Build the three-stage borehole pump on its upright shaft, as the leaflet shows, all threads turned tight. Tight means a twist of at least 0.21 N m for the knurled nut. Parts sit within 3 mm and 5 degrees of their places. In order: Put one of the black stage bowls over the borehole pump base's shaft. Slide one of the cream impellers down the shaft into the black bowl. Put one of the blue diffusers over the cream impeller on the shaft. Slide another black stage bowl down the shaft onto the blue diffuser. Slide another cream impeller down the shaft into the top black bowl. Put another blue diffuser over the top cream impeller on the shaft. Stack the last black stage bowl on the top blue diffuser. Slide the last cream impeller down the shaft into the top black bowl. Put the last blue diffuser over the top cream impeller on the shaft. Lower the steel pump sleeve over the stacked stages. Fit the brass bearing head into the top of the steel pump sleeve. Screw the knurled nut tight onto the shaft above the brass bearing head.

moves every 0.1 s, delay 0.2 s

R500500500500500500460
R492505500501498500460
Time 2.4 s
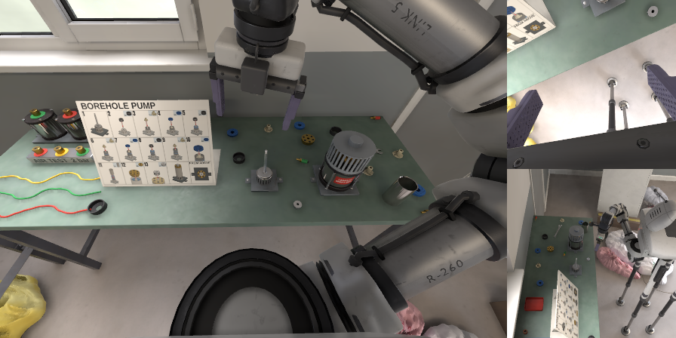C552 R500554322491599515597512480110e576539277

R480512501502494499460
R468519502503491498500
R459524503504489498462
R455526503505488499500
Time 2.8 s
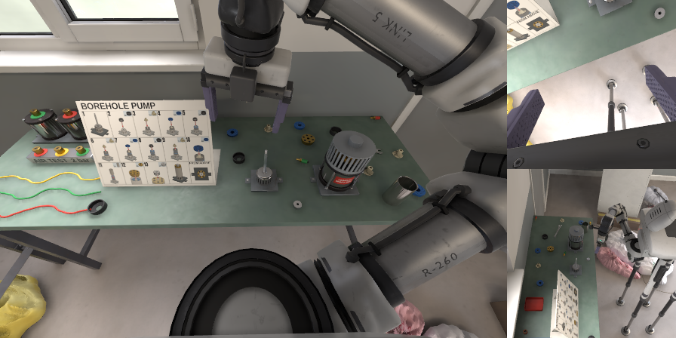C552 R494558322492598516598511486099e575539279

R454526503505487499500
R453526502505487500500e475506541
R453527502505487500500e471513547
R453527503504488500500e468510543
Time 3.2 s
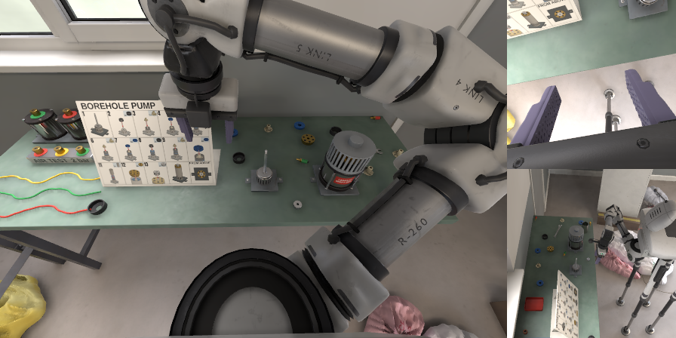C552 R475569324491597521600508505068e567536291

R453527503505488500500e465514542
R453527502505487500500e463514539
R453527502505487501500e463508531
R453526503505488501500e463507527
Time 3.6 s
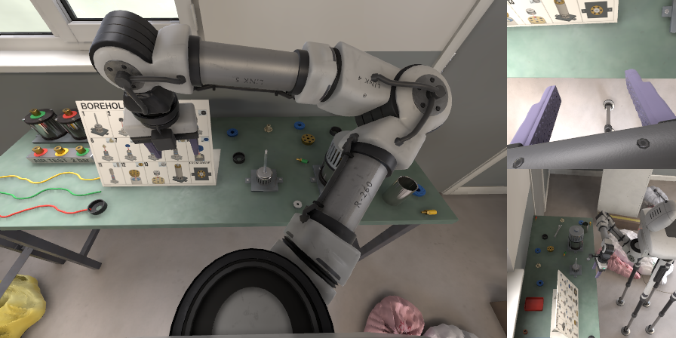C552 R455581325487596525597507524068e554540310

R454526503505488501500e459519530
R453527503505487501500e459522528
R453527503505487502500e460515521
R453526502505488502500e462512517
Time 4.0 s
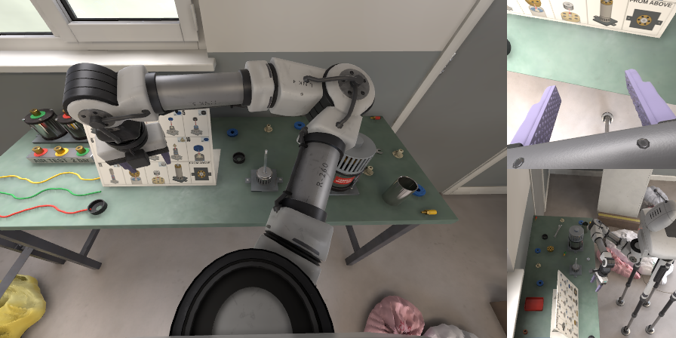C552 R435592326481594529591505542068e537546324

R453526502505488502500
R453527503505488502500
R453526503505488502500
R453526502504488503500
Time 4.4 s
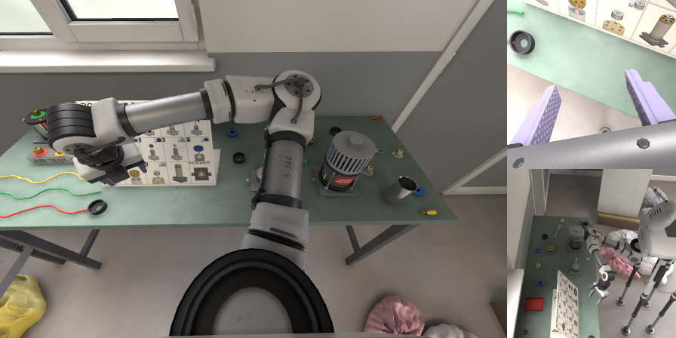C552 R414604326474591531581503558068e519552332

R453526502504487503500
R453527503504487503500
R453527503504488503500
R453526503504488504500
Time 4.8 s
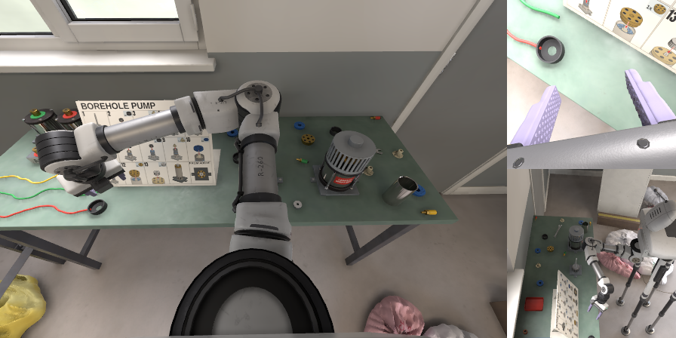C552 R394616327465588531569502573068e503558336

R454525503504488504500
R460523503503490503500
R468518502503492503500
R480511502502495502500
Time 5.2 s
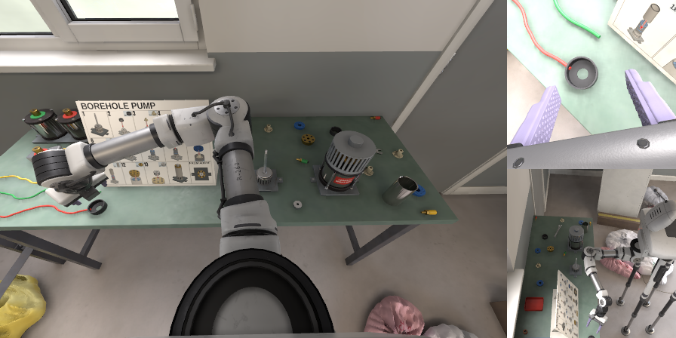C552 R374627328456585529555500584068e488566336

hold
R499500502
R500499502500500501500
R500500501
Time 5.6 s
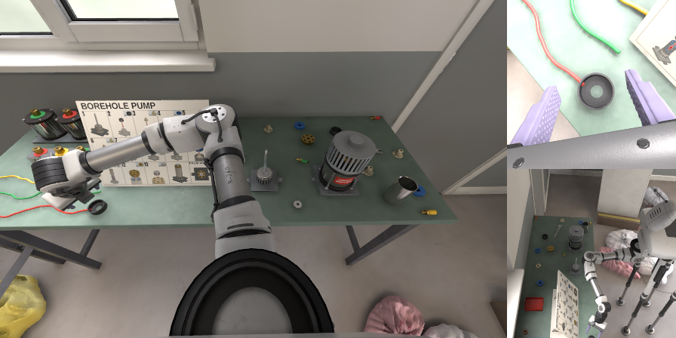C552 R367631328452584527549500587068e481571336

hold
R500506500
R498517500
R497526500
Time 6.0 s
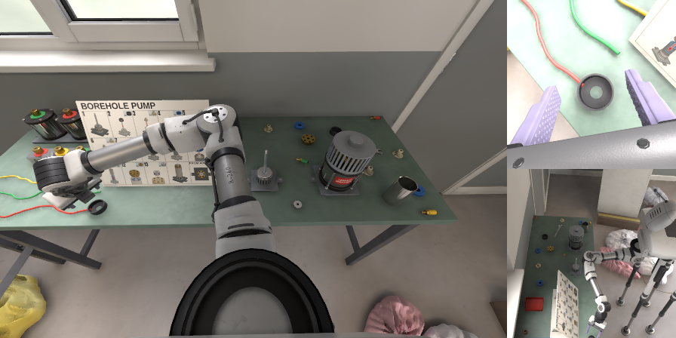C552 R367631328452583527549500587068e482571336

R497530500
R499526500
R500520500
R500511500
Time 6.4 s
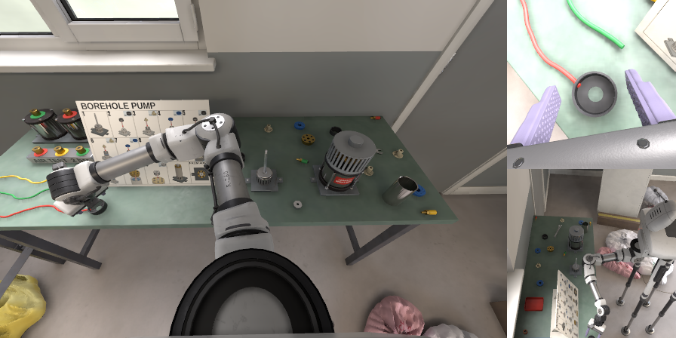C552 R366642328452583527549500587068e480577336

hold
hold
R500500500500500500460
R500500500500500500460
R500500500500500500460
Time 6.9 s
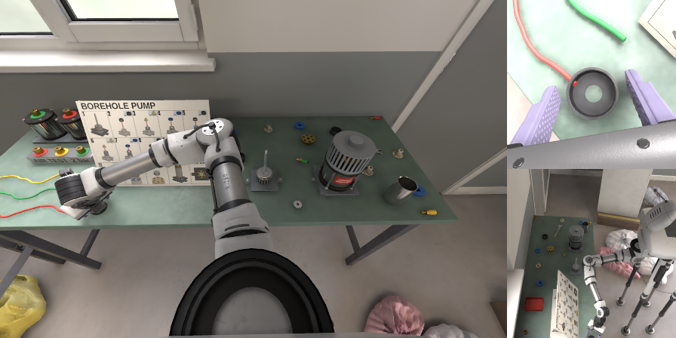C552 R366646328452583527549500587068e480580336

R500500500500500500460
R500500500500500500460
R500500500500500500490
R500500500500500500490
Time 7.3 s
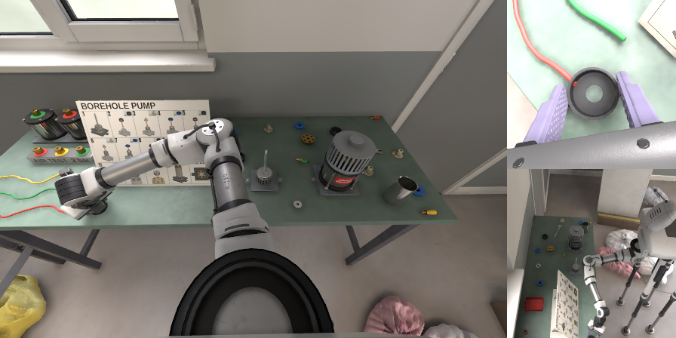C552 R366646328452583527549500587051e480580336

R504492498500500500490
R511480495
R521469494
R531464494500499500500e529475504
R538465497500498500500e537474503
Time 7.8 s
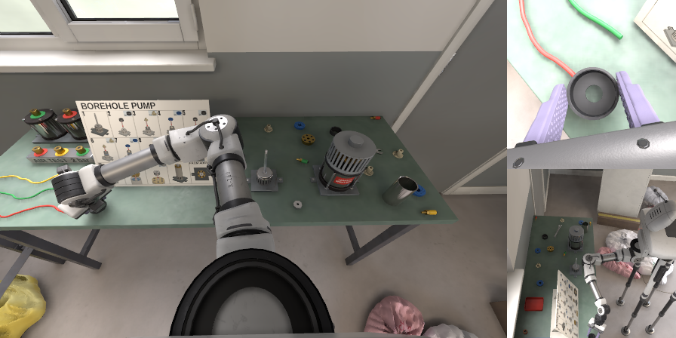C552 R369641327452583527549500587051e482578336

R543469499
R545471500500498500500
R546473501
R546473501499498499500
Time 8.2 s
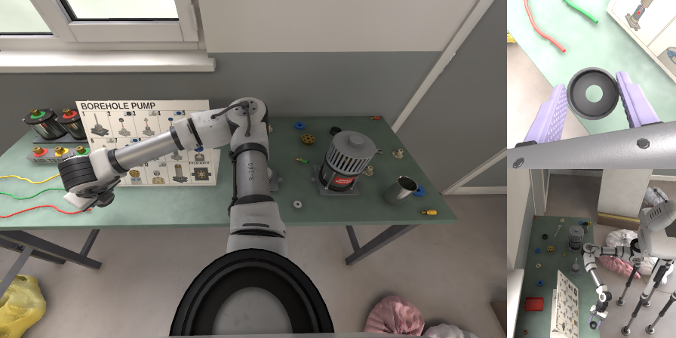C552 R386626325451583527548500588051e498568337

R546473501499498499500
R546473501500498500500
R546473501500498500500
R546473501
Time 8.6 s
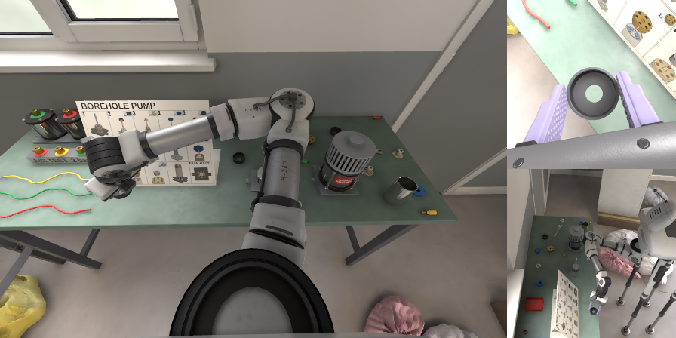C552 R406615325450583525545500589051e520561334

R545473501500498499500
R540476501
R532481501500498500500
R520489501
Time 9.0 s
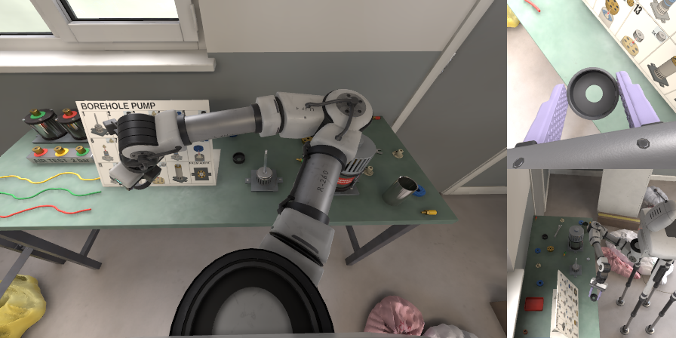C552 R425603326450583524543499591051e542557325

hold
hold
hold
R500499500
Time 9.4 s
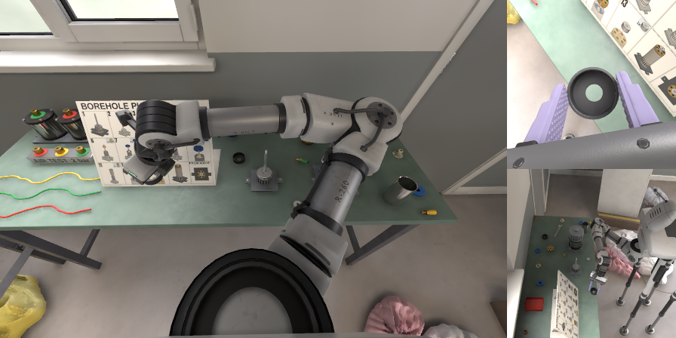C552 R432599326449583523541500591050e552557319

B500500499
B501497491
B504493477
B506488461
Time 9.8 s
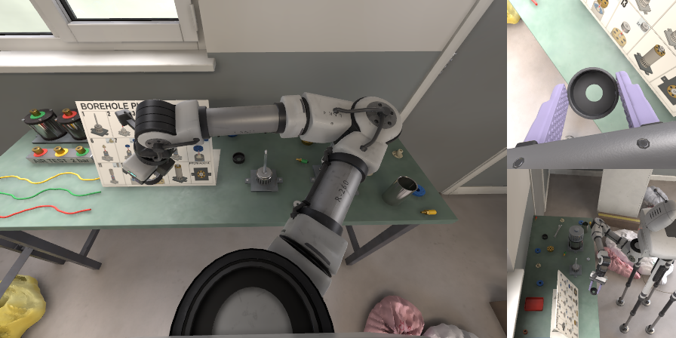C552 R432599326450583523541500591050e551557319

B508484448
B509481439
B510480434
B510479432
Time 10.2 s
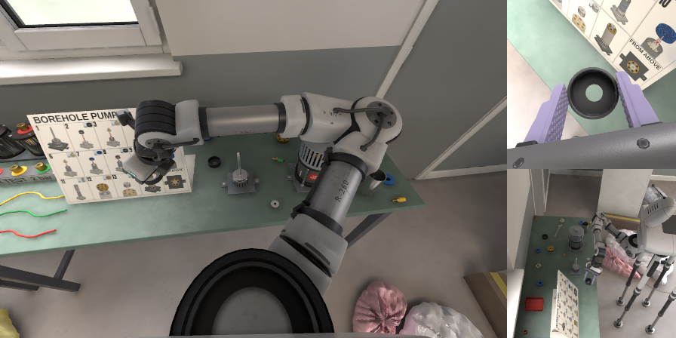C552 R432599326450583523541500591050e548557319

B509480434
B508482440
B507485450
B506489462
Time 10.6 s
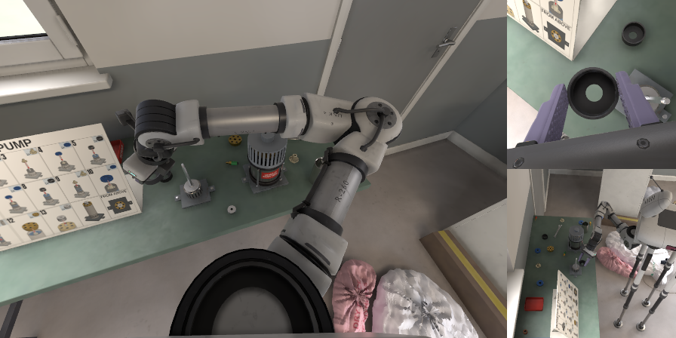C552 R432599326449583523541500591050e548557319

B504493477
hold
hold
hold
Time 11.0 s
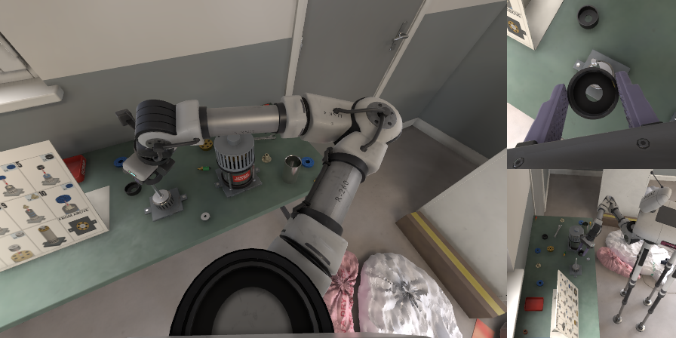C552 R432599326449583523541500591050e551557319

hold
hold
R489502507499500499500
R479504513498500498500
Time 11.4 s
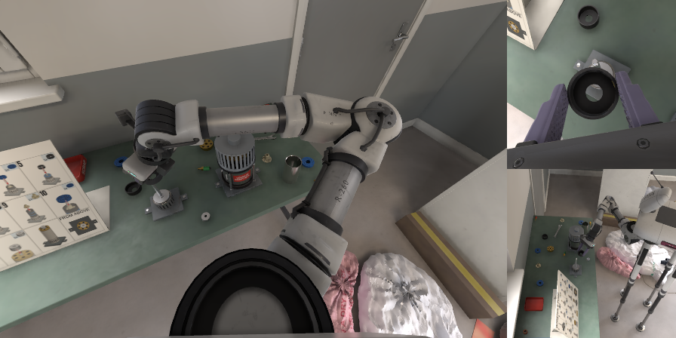C552 R432599326449583523541500591050e552557319

R479505513499500497500
R485505509499500498500
R491507505
R496512503
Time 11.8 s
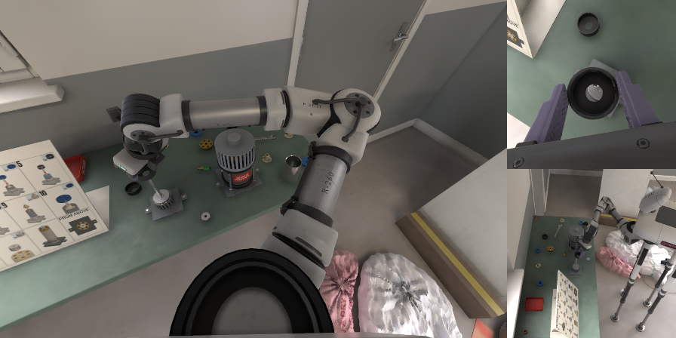C552 R425601330452585522541500591050e544556323

R498523501
R500534500
R500545500
R500550500
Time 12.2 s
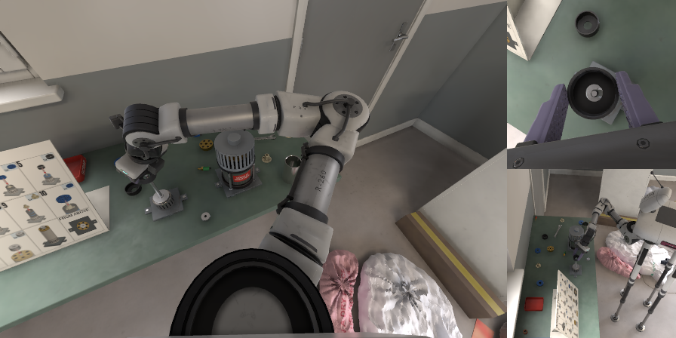C552 R423608331452585521541501591050e541558326

R500545499
R500535499
R500523500
R501513500
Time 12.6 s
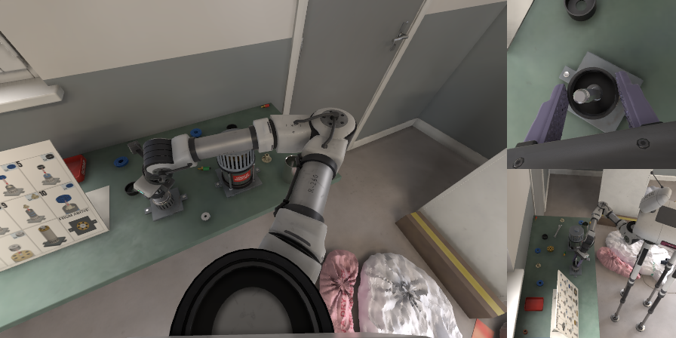C552 R423628331452585521541501591050e541568327

R501505500
R500503500
hold
hold
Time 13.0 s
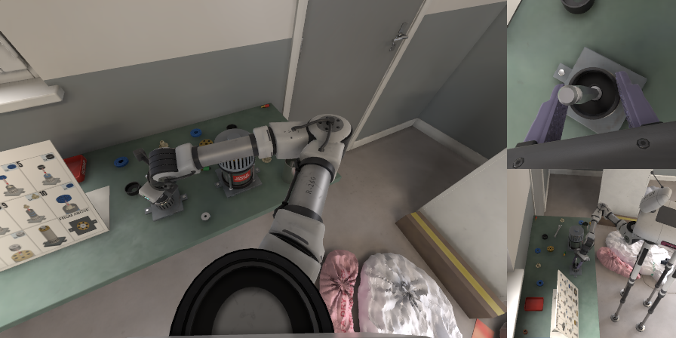C552 R423632331452585521541501591050e541572328

R500500500500500500500
hold
hold
hold
R500500500500500500518
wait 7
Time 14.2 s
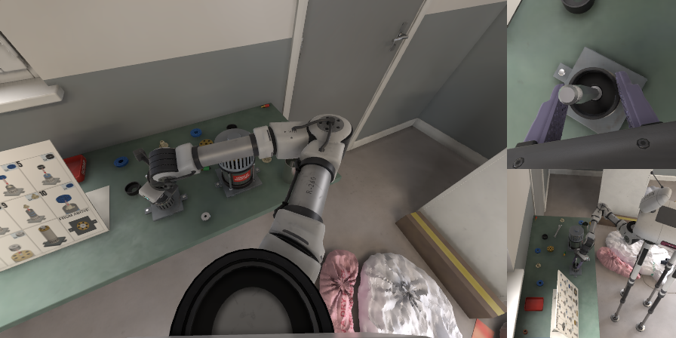C552 R423632331452585521541501591052e541572328

R502495500
R506483499500501499500
R513469501500503499500
R520459508500506500500
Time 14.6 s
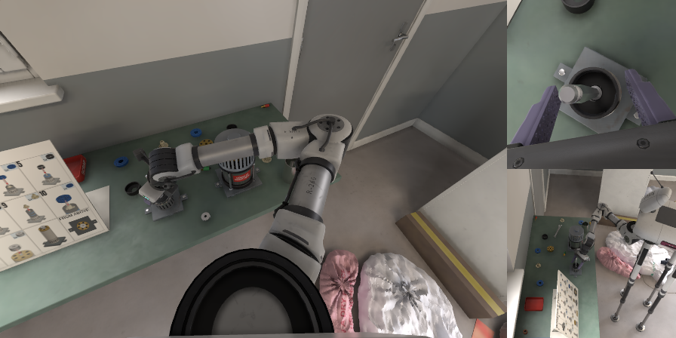C552 R423631331452585521541501591068e541572327

R524456516500508501500
R527460527500510500500
R529466535500512500500
R529472541500513500500
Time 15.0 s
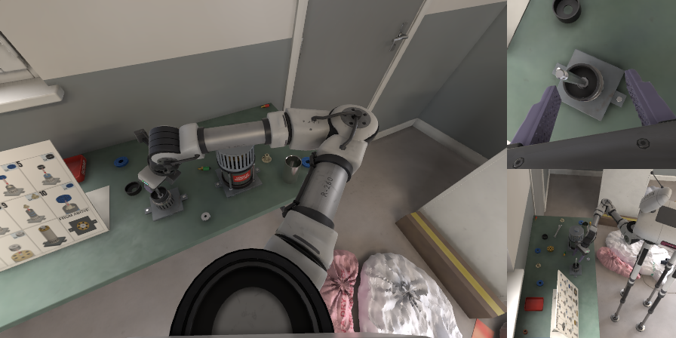C552 R431615334454585525548500588068e549563322

R530475543500514500500
R532479544500515500500
R535482543501515501500
R538486543501516501500
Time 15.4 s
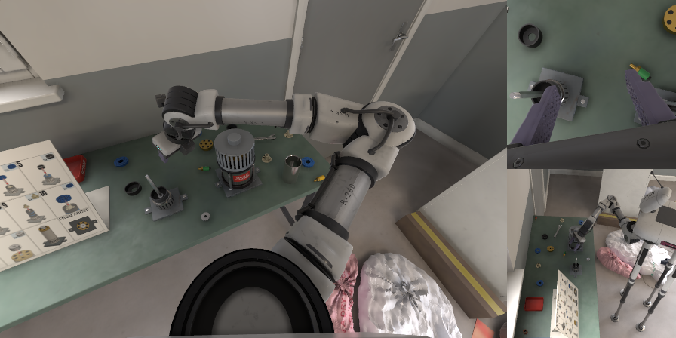C552 R444602351459585533564501577068e557557315

R540489542501517500500
R542494540501518500500
R544498538501519500500
R547502536501519500500
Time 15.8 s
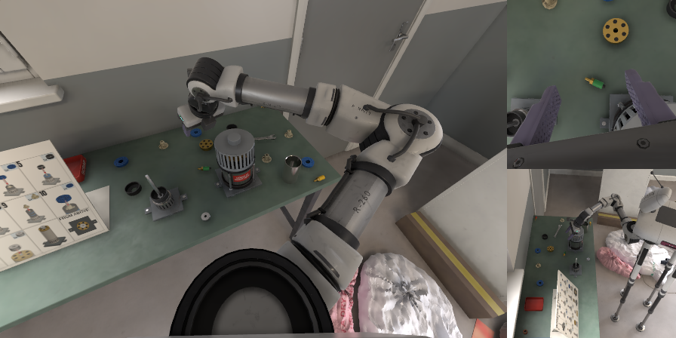C552 R460596370468584543580501559068e562555309

R547505535501519500500
R548507534501519500500
R548509533501518500500
R547512532501518500500
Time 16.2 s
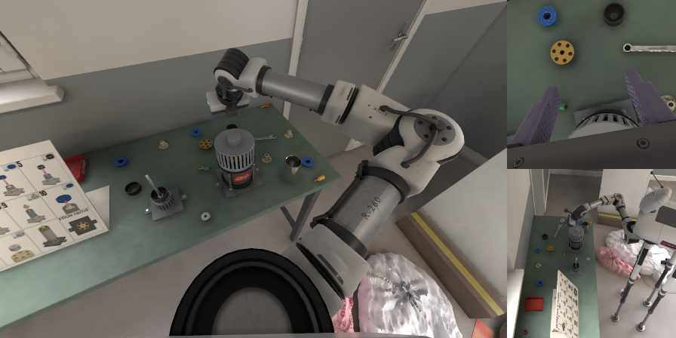C552 R480596385481584551594501535068e566555305

R547515531501517500500
R546518530501515499500
R545522528501514499500
R544526526501513500500
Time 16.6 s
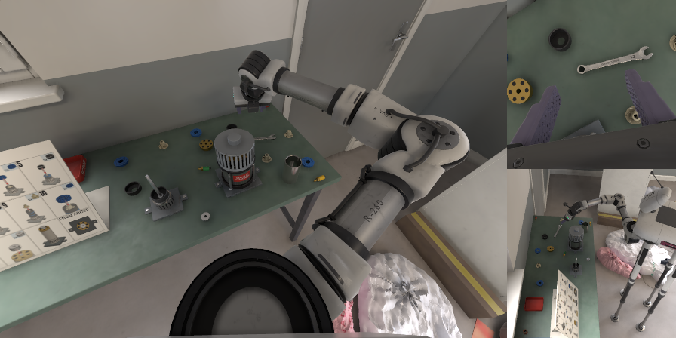C552 R500601399495583555600501509068e568557303

R543529525501512500500
R541532524500510500500
R539534522500508499500
R538535521501508499500
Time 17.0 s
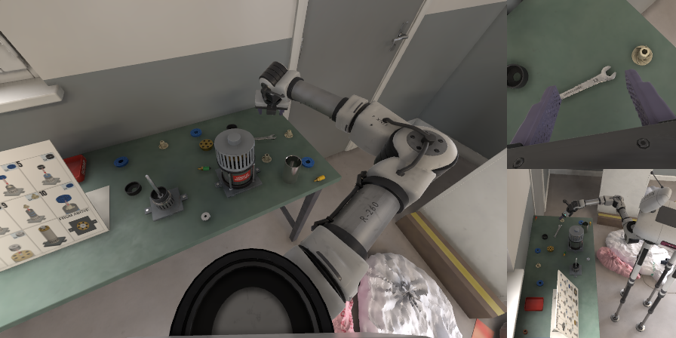C552 R520612411506583556599500489068e569563304

R535533519501507500500
R528527516501505500500
R519518511500504500500
R509509505
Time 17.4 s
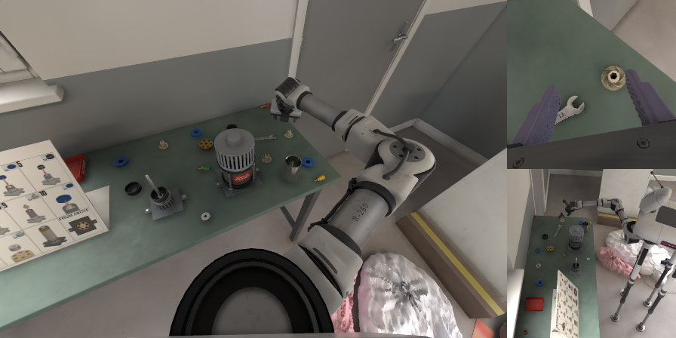C552 R536627420513583555597500477068e568571306

R502502501
hold
hold
R500508500501496499467
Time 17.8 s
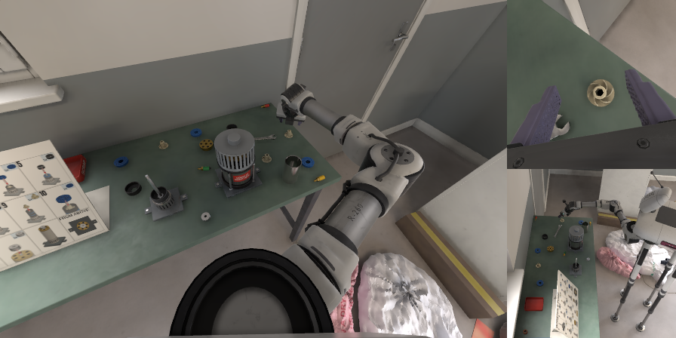C552 R542632423515583554597500474068e567574308

R501517501501492499500
R502523501500490500500
R502523501500491500500
R501521500500493500500
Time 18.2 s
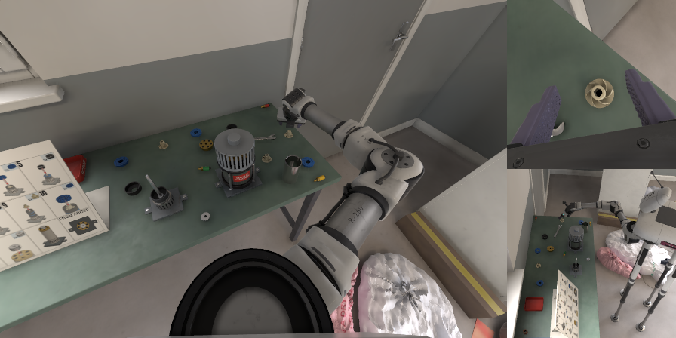C552 R542636423511582556598500481063e568576307

R500517500500496500500
R500510500
hold
hold
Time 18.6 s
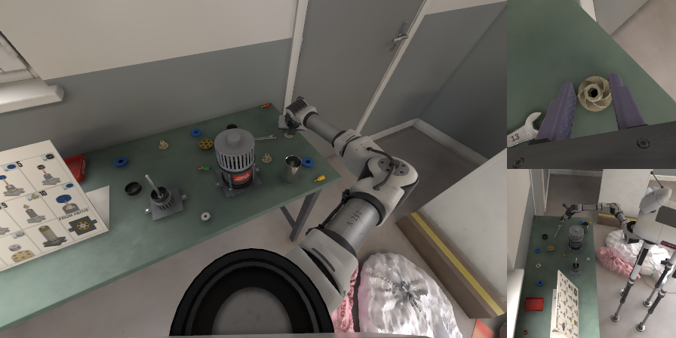C552 R542645423506582557599500490035e568582306

hold
R500499500500500500465
hold
R500500500
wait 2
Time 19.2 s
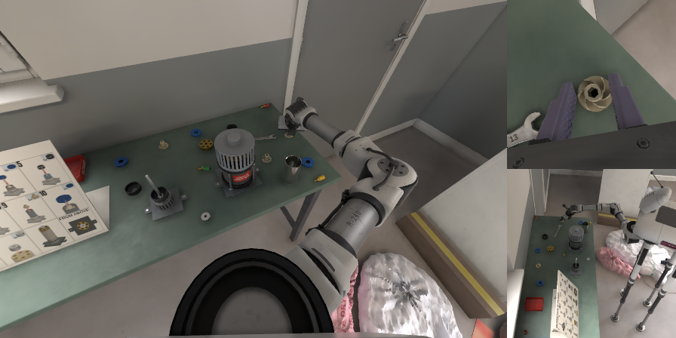C552 R542645423506582557599500490028e568582306

hold
R499493497
R497480492500499500500
R491467486500498500500
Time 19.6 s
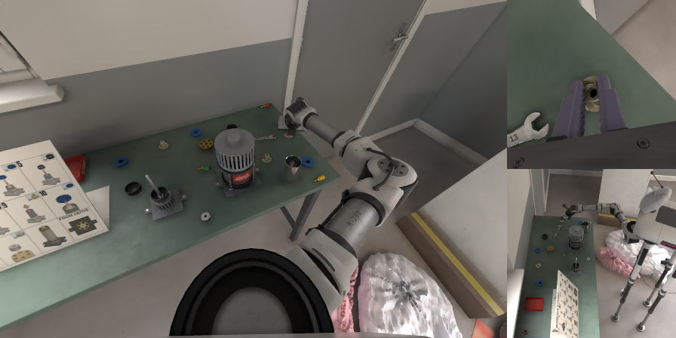C552 R542645423506582557599500490014e568582306

R483460481500497500500
R476458478500496500500
R473459477500495500500
R471460477500495500500
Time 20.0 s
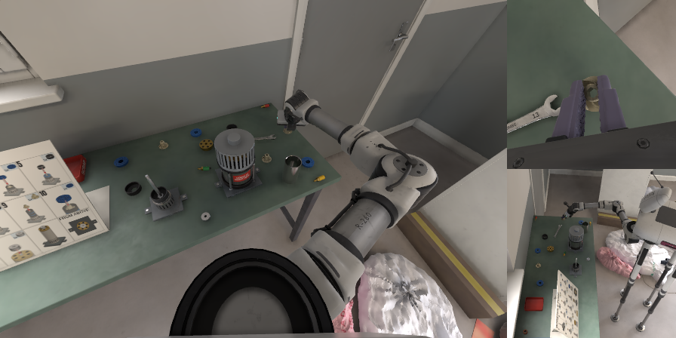C552 R538632418505582557600499493014e572575302

R471460478499496501500
R470460478499496501500
R469461477500495500500
R468464476500495500500
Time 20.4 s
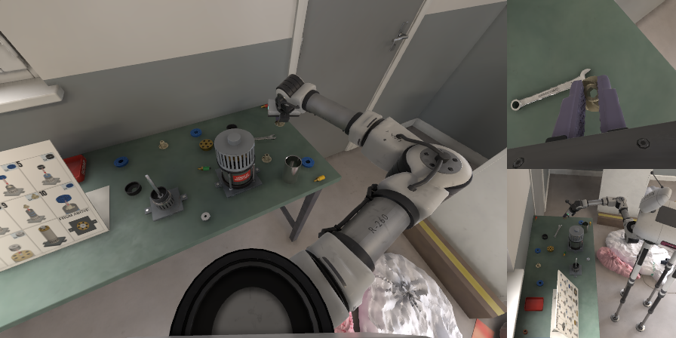C552 R526615408501582557600500499014e574565298

R465467476500495500500
R461472476500495500500
R458476475499494500500
R456481475499494501500
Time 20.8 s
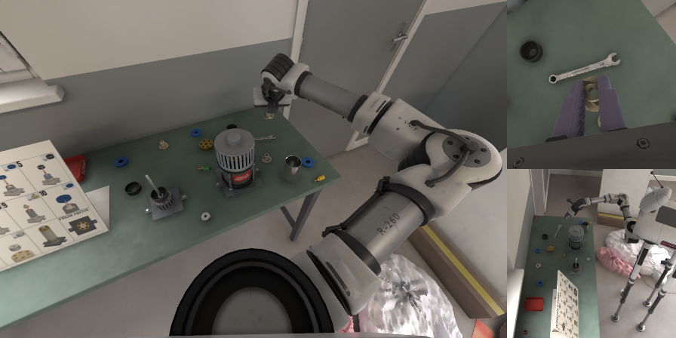C552 R512599398497582557600499506014e573556296

R454486475500495501500
R452492476500495500500e484484512
R451496476500495500500
R451499475500495500500e483499520
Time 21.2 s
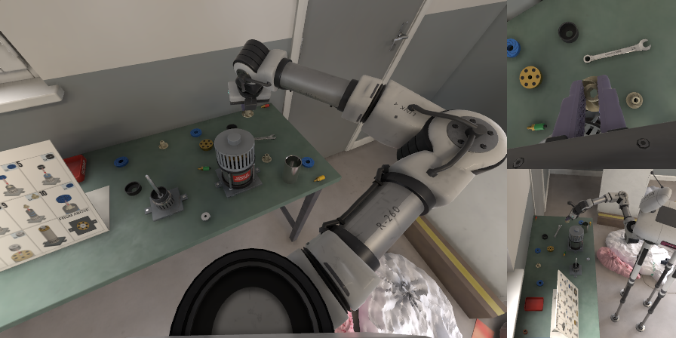C552 R493591387492582557599500514014e569549298

R452501473500495500500e483509524
R454503471500495500500e481505522
R456503469500495501500
R458504466499495500500
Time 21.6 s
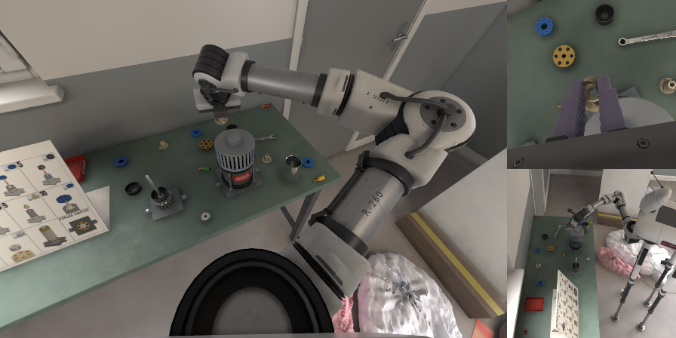C552 R472590376488582556598499522014e562548306

R460505463499495500500
R463507461500495500500e477508521
R466508458500495500500e477513522
R468509457500496501500
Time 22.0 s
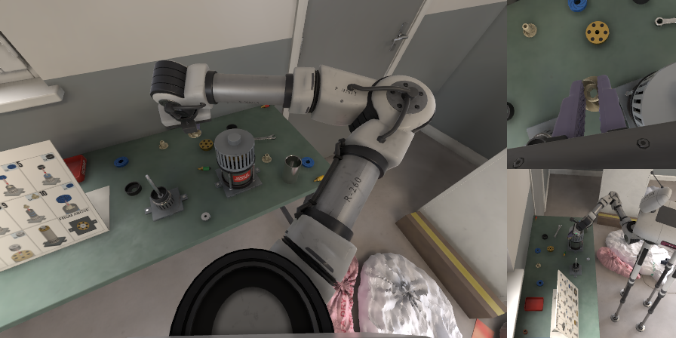C552 R454592361484582555596500529014e552545314

R470509456500496500500
R471509455499495500500
R472510455499495500500
R475509460500496500500e465509519
